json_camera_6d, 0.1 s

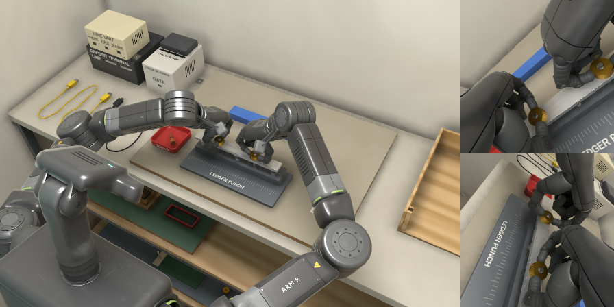R 63 10 1236, 5 67 74, -75 -46 47, 10, tips 17 29 107, 18 65 108, 6 44 67, -10 40 60, -21 40 54. L -29 -30 1278, 6 67 74, -59 62 -52, 10, tips 20 -29 107, 17 -64 109, 6 -44 67, -10 -40 59, -21 -40 54. Base. Camera 1876, -6 -67 -74
{"right": {"position": [0.063, 0.010, 1.236], "rotation": [-0.659, 0.582, -0.477, -0.750, -0.463, 0.472], "gripper": 0.010, "thumb": [0.017, 0.029, 0.107], "index": [0.018, 0.065, 0.108], "middle": [0.006, 0.044, 0.067], "ring": [-0.010, 0.040, 0.060], "little": [-0.021, 0.040, 0.054]}, "left": {"position": [-0.029, -0.030, 1.278], "rotation": [0.806, 0.406, -0.431, -0.589, 0.621, -0.518], "gripper": 0.010, "thumb": [0.020, -0.029, 0.107], "index": [0.017, -0.064, 0.109], "middle": [0.006, -0.044, 0.067], "ring": [-0.010, -0.040, 0.059], "little": [-0.021, -0.040, 0.054]}, "base": [0.000, 0.000, 0.000]}

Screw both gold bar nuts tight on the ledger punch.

{"right": {"position": [0.064, 0.012, 1.237], "rotation": [-0.790, 0.483, -0.378, -0.611, -0.564, 0.555], "gripper": 0.000, "thumb": [0.021, 0.056, 0.090], "index": [0.025, 0.033, 0.085], "middle": [0.006, 0.044, 0.066], "ring": [-0.010, 0.041, 0.058], "little": [-0.021, 0.040, 0.053]}, "left": {"position": [-0.028, -0.027, 1.280], "rotation": [0.666, 0.529, -0.526, -0.744, 0.520, -0.420], "gripper": 0.000, "thumb": [0.020, -0.056, 0.090], "index": [0.025, -0.031, 0.085], "middle": [0.006, -0.044, 0.065], "ring": [-0.010, -0.041, 0.057], "little": [-0.021, -0.040, 0.053]}, "base": [0.000, 0.000, 0.000]}
